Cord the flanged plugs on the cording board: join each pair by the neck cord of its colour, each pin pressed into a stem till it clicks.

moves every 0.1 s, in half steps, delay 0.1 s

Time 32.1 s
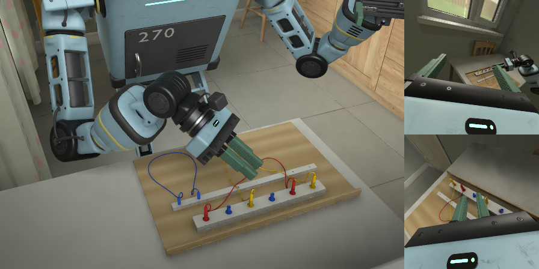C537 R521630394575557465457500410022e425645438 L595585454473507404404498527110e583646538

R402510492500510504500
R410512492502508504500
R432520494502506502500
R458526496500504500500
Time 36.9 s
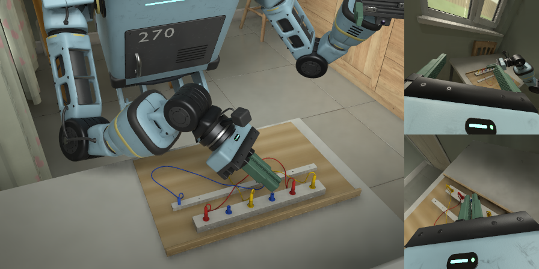C537 R533635389574559467459500409005e432642436 L595585454473507404404498527110e583646538

R500510500
R500512500
R500514500
R500518500
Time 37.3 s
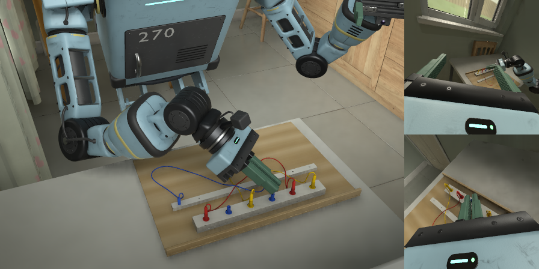C537 R533637389574558467459500409005e431643436 L595585454473507404404498527110e583646538

R500522500
hold
R498516500
hold
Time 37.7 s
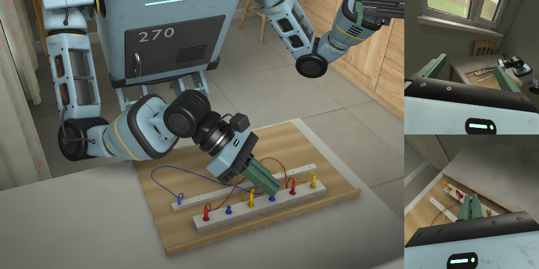C537 R533638389575557466459500409005e431643437 L595585454473507404404498527110e583646538

hold
hold
R500508498502502504514
R500502498502502504513
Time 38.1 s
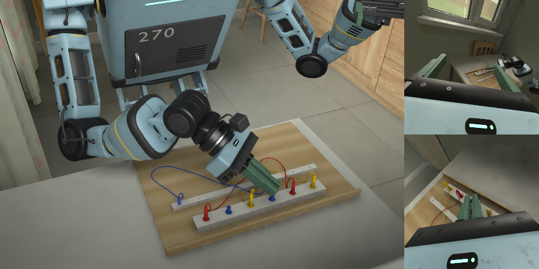C537 R533638389575557466459500409005e431643437 L595585454473507404404498527110e583646538

hold
R500494500
hold
hold
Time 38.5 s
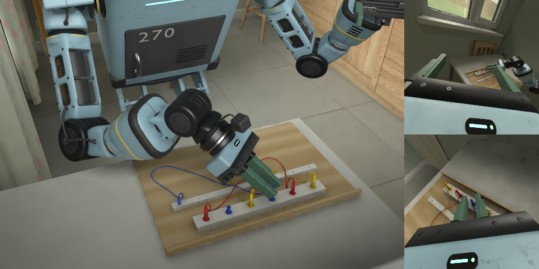C537 R533638389574558466458500409018e431643437 L595585454473507404404498527110e583646538

R500500500
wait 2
R492486504
R482472506500500500518
R460464508500502500500
